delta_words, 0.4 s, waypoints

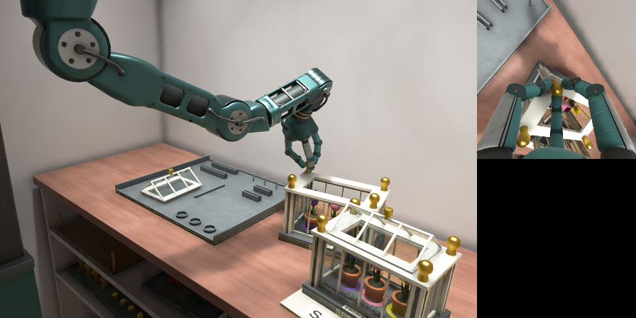R 209 386 1051, 32 94 14, 86 -23 -45, 19, tips 0 -18 153, 16 9 153, -15 9 152. Base. Camera 573, 1 34 94, 100 -2 0

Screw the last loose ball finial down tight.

R left 1 away 1 cw 48 close 15t500508497i491495495m509495496
